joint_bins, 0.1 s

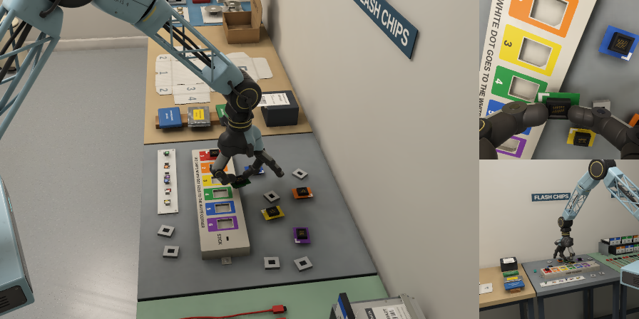R joints -15 38 -14 102 13 41 -2, 733 56 75, 1 0 -100, 100 -6 1, 22, tips 0 -25 158, 30 107 170, 0 20 160, -30 110 168. Torso joints 513. Camera 258 -768 899, 39 68 -62, 87 -49 1

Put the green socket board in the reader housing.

122 125 123 135 130 125 143 12 128 128 128 128 128 128 128 128 128 128 128 128 128
